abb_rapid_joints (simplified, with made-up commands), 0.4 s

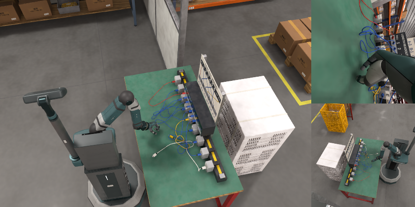R joints 76 39 139 -47 -44, 155 -429 14, -33 -40 -86, 74 -67 2, 9, tips 14 31 124, 15 66 125, 7 44 74. Torso joints 628. Base. Camera -952 -295 1874, 60 -7 -80, -14 -99 -2
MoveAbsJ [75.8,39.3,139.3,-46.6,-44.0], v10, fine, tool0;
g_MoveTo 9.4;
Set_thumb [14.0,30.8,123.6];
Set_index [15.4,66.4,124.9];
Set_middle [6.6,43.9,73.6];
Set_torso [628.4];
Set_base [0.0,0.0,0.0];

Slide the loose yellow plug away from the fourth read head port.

MoveAbsJ [77.3,40.4,136.1,-45.9,-47.0], v80, fine, tool0;
g_MoveTo 0.0;
Set_thumb [15.8,33.7,123.2];
Set_index [15.8,61.4,124.6];
Set_middle [6.6,44.0,70.9];
Set_base [-0.1,0.0,0.0];
